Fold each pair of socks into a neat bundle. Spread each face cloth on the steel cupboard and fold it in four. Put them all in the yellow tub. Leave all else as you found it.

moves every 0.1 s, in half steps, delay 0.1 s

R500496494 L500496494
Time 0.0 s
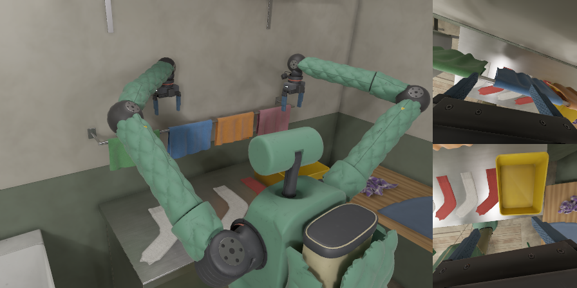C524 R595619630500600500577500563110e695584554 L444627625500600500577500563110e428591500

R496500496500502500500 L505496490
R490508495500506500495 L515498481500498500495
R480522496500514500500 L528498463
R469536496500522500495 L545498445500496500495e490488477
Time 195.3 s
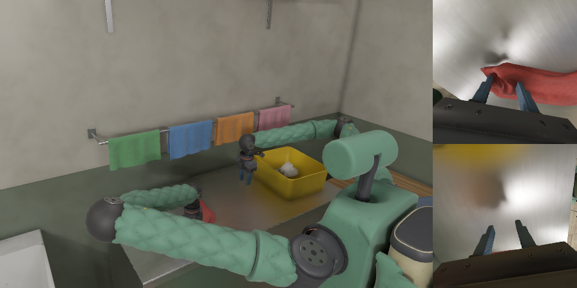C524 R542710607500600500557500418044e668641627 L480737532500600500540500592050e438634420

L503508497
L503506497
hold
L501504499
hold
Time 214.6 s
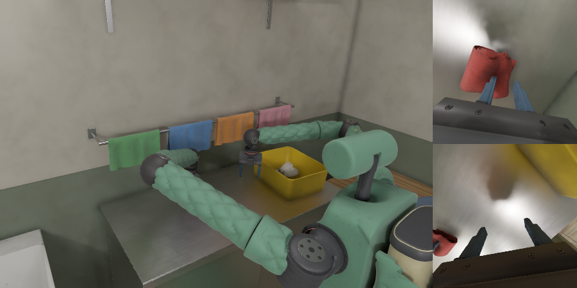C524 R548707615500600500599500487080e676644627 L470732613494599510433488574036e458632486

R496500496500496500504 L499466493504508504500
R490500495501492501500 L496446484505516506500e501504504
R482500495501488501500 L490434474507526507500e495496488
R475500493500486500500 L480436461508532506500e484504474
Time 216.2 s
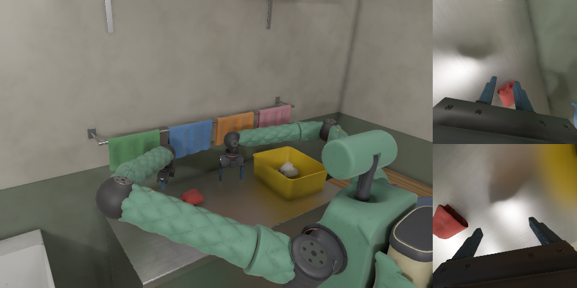C524 R521711612500600500598500520099e648645627 L442700578487590541516461591036e440625426

R449508490500488500504 L460476463516526520496
R449508490501488501500e418520491 L460476463515528522500e490528468
R449508490501490501500e421520488 L462476465515528522500e493524474
R452508490499490501500e421526488 L464474467515526522500
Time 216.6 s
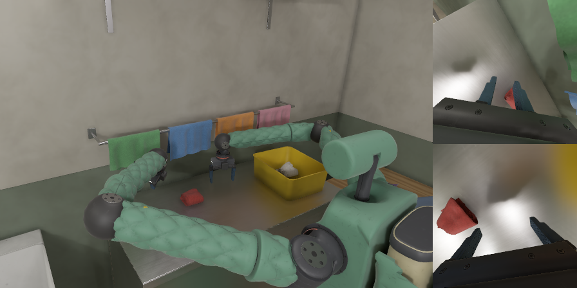C524 R510712610500600501596500529103e636645626 L433695571483583554540456580032e439629410

R454510491499490501507e423528487 L463476466516526520500
R454508491501490501500 L462476467515526522500
R455508490501490501500 L463478469513526520500
R458508493500488500500 L462476470515528522500
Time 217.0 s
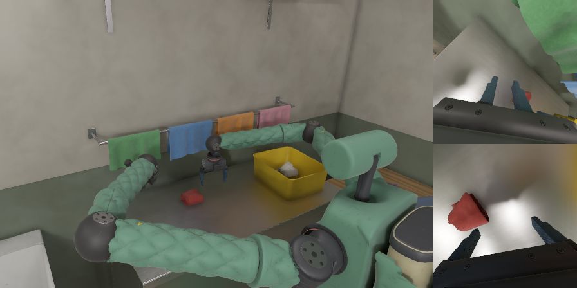C524 R501714608500600500594500535110e629646624 L425690564482574564559456568032e439633399

R462508494500488500500 L460476469516528520500
R466508493500490500500 L460476472516526520500
R470508495501492501500 L461478473516526520500
R472508493501494501500 L460476474515526522500e494530500
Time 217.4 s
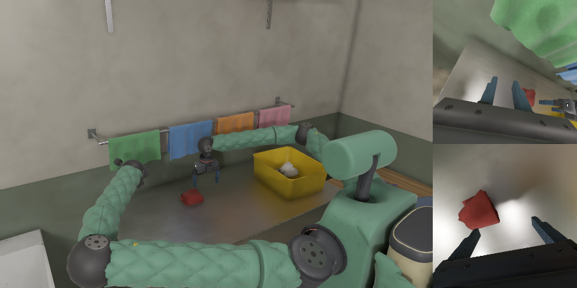C524 R491716607501600500590499543110e618648621 L415685557486563576579461547032e440642385

R472508493499494501500 L456474476515528522500e494530503
R473508495499494501500 L454476477515528522500e491536514
R473508498500494500500 L454478480518528522500e488544522
R475506496500494500500 L455476484518526522500
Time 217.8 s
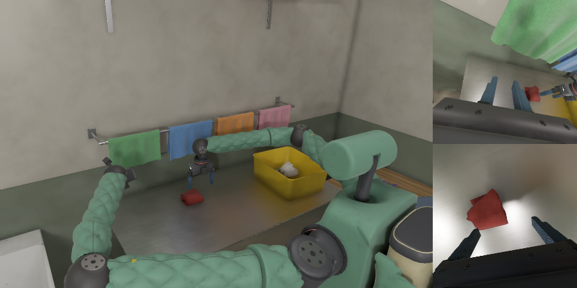C524 R485718606500600500588500547110e614650620 L406680553492554584591469528032e440647379

R478508496501494501500 L453476484515526522500
R482508495501494501500 L454476485515526522500
R482508498500494500500 L454476488516528520500
R482506498500494500500e444524478 L451476488515528522500
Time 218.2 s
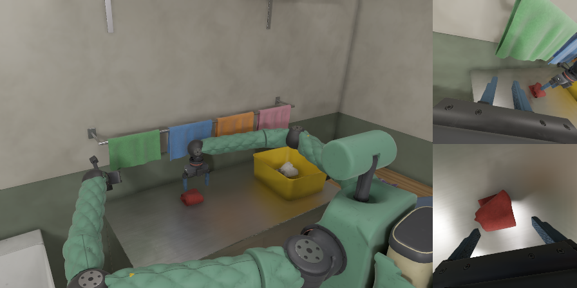C524 R480719605500600500586500551110e608651618 L395675549502543590598482507032e440655377

R483508497500494500500 L455478490515526522500
R489504497 L465482492513520518500
R496504498500498500500 L478488493510512510500
L490490498505506506500
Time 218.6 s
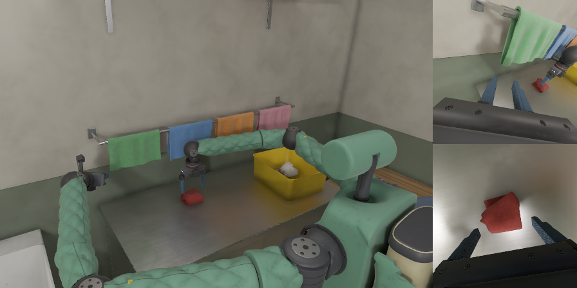C524 R476721604500600500584500554110e604651616 L385672547513535593599497487032e439662380

hold
hold
hold
hold
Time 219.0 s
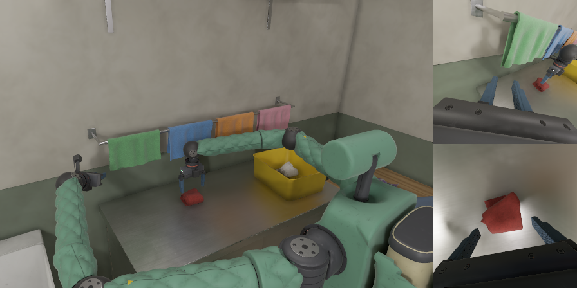C524 R475721604500600500584500554110e604651616 L383670547515533593599500484032e438663381

hold
hold
R506500500 L506498503499500501500
hold
hold
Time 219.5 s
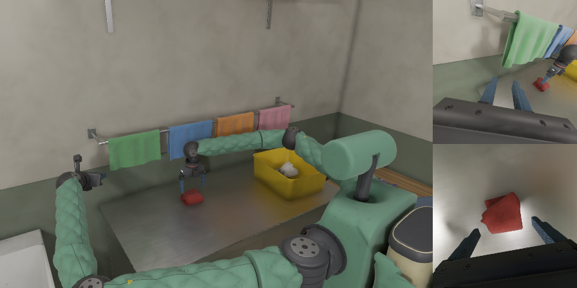C524 R476721604500600500584499554110e604651616 L383671547515534593599500484032e438663381

hold
R501510499
R501520499
R501532499
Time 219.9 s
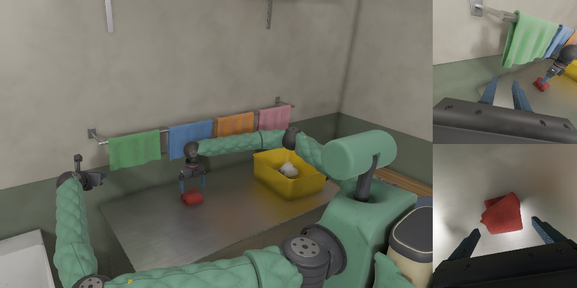C524 R476722604500600500584500554110e604652616 L383671547515534593599500484032e438663381

R501538501500500503500
R501542501
R503542500e462546486
R503542497e461542484
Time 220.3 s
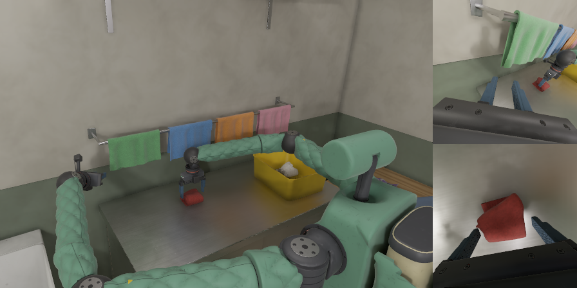C524 R475730605499600500584501554110e604657616 L383671547515534593599500484032e438663381

R501542499e464544484
R501534499e464542484
R504524499
R503512500
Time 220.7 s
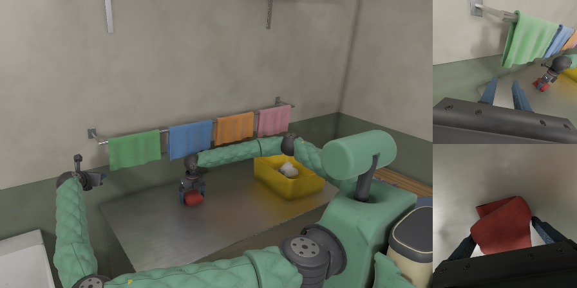C524 R475739604499600500584500554110e603660616 L383671547515534593599500484032e438663381

R503504500
hold
R503500497500500500496
R501500499
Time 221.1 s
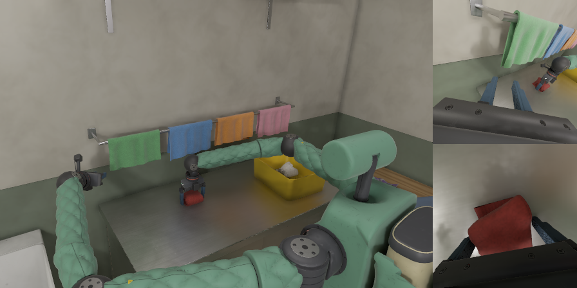C524 R475739605499600500584500554110e603661616 L383671547515534593599500484032e438663381

R501500499500500500496
R503500500
R503500500500500500496
hold
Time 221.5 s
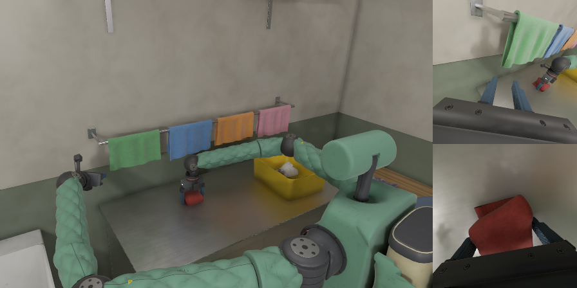C524 R475739605500600500584500554098e603661616 L383671547515534593599500484032e438663381

R501500499500500500496
hold
R504500499500500500496
hold
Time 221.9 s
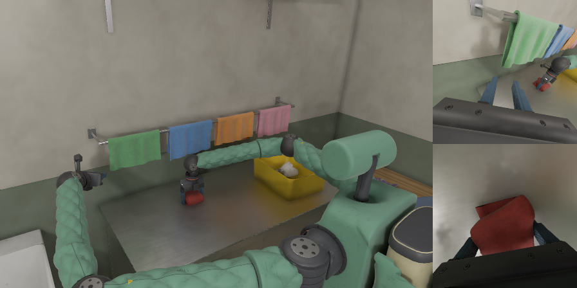C524 R475739604500600500584500554090e603661616 L383671547515534593599500484032e438663381

R503498500500500500496
hold
R501500499500500500496
hold
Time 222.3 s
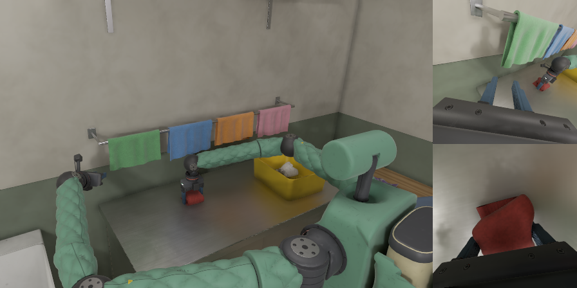C524 R475739605500600500584500554082e603661616 L383671547515534593599500484032e438663381

hold
hold
R503500500500500500496
hold
R504500499501500501496
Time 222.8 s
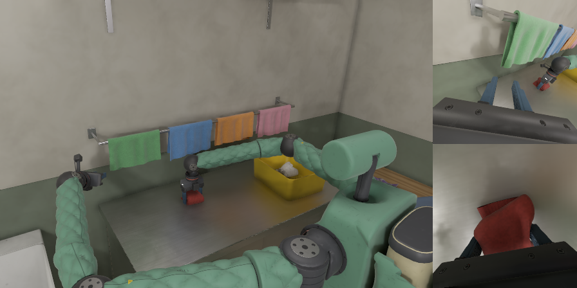C524 R475739605500600500584500554078e603661616 L383671547515534593599500484032e438663381

hold
R503500500500500500497
hold
R501500499
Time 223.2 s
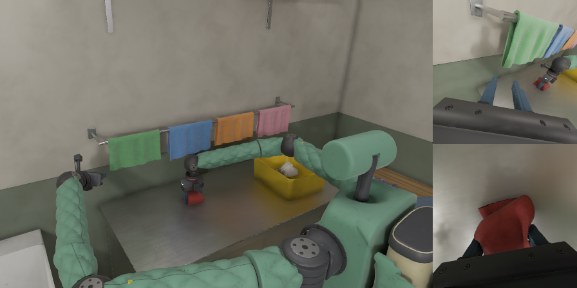C524 R475739605500600500584500554071e603661616 L383671547515534593599500484032e438663381

R501500499500500500496
hold
R504500499500500500496
hold
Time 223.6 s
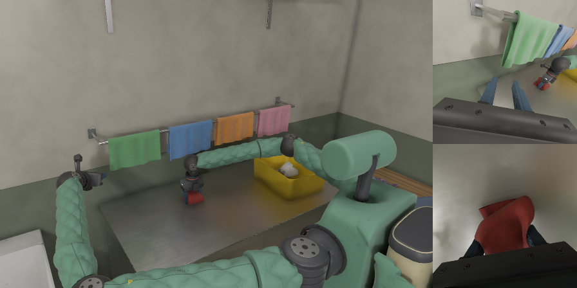C524 R475739605500600500584500554067e603661616 L383671547515534593599500484032e438663381

hold
R501500499499500501496
hold
R503500500500500500496
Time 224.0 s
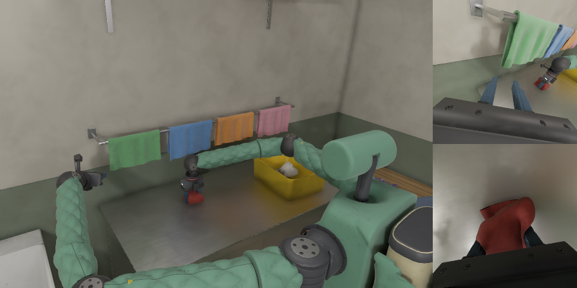C524 R475739604500600500584501554060e603661616 L383671547515534593599500484032e438663381

hold
R503498500501500501497
hold
R503500500500500500500
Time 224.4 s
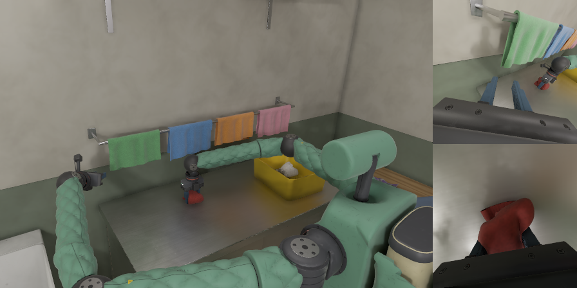C524 R475739605499600500584500555053e603661616 L383671547515534593599500484032e438663381

hold
R501500499500500500496
hold
R503500497500500500496
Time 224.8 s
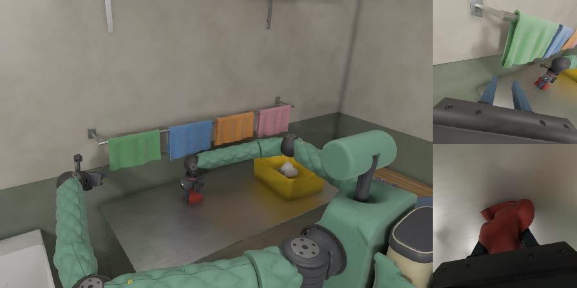C524 R475739605500600500584500555050e603661616 L383671547515534593599500484032e438663381

hold
R503500500500500500497
hold
R503500500500500500496
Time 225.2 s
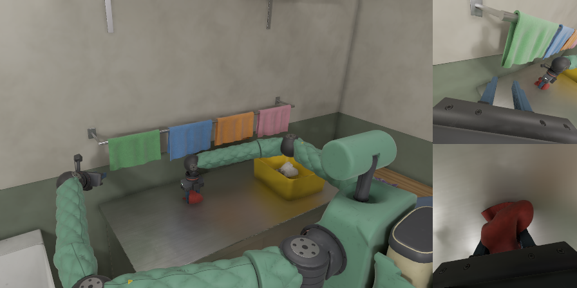C524 R475739605500600500584500555044e603661616 L383671547515534593599500484032e438663381

hold
R501500499500500500496
hold
hold
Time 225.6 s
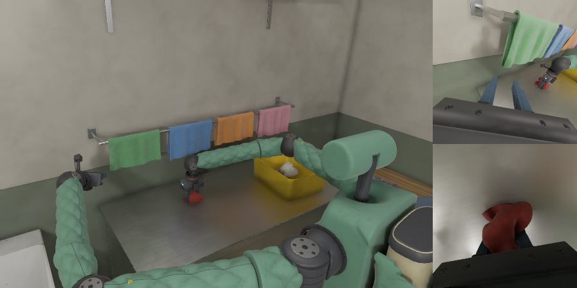C524 R475739605500600500584500555037e603661616 L383671547515534593599500484032e438663381

R504500499
R504500499500500500496
hold
R503500500500500500496
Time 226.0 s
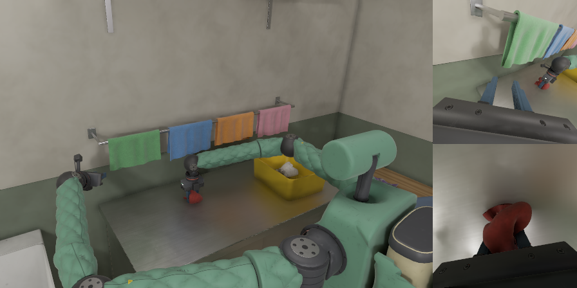C524 R475739604500600500584500555034e603661616 L383671547515534593599500484032e438663381

hold
R501500499500500500496
hold
R503500500500500500496
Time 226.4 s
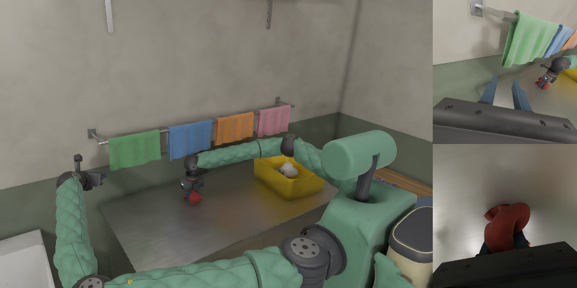C524 R475739604500600500584500555029e603661616 L383671547515534593599500484032e438663381

hold
R503502500501500501496
hold
hold
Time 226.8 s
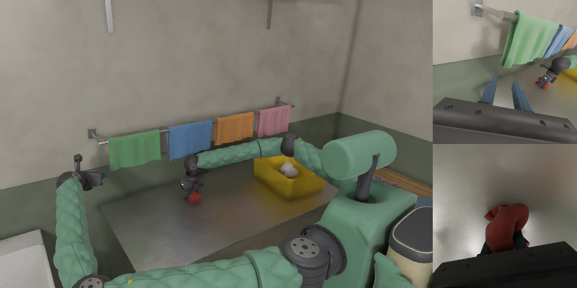C524 R475739605500600500584500555025e603661616 L383671547515534593599500484032e438663381

hold
R503500497500500500496
hold
R503500500500500500506
hold
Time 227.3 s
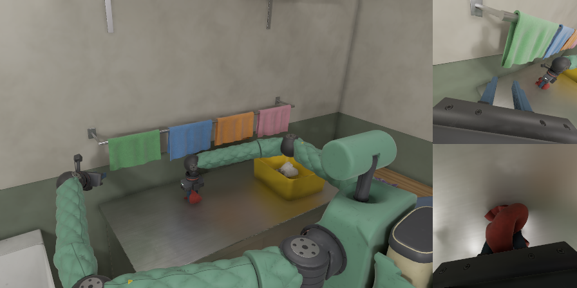C524 R475739604500600500584500555024e603661616 L383671547515534593599500484032e438663381

hold
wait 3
R504488499
R506476500
R507464499
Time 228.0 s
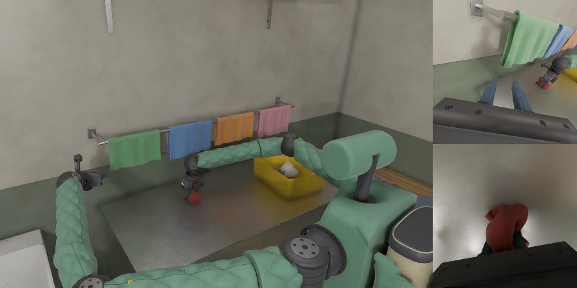C524 R475738605500600500584500555024e603661616 L383671547515534593599500484032e438663381

R507462499499500499506e474502486
R507462499
R506470500
R506482500
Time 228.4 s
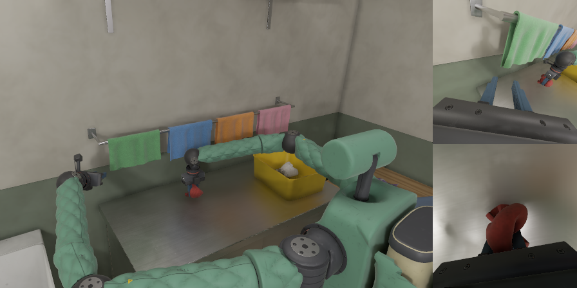C524 R476729605500600500584500555023e605656617 L383671547515534593599500484032e438663381

hold
hold
hold
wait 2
R511492503
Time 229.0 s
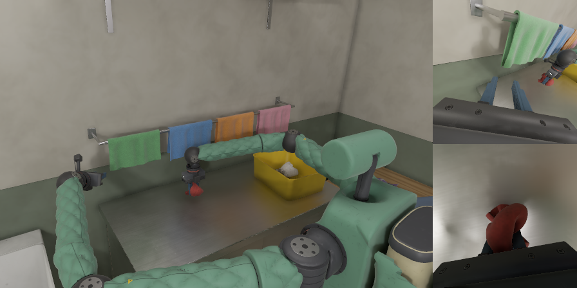C524 R477728605500600500584500555023e605655617 L383671547515534593599500484032e438663381

R524480508
R545462519
R558450525e521496508
R568442532e535492511
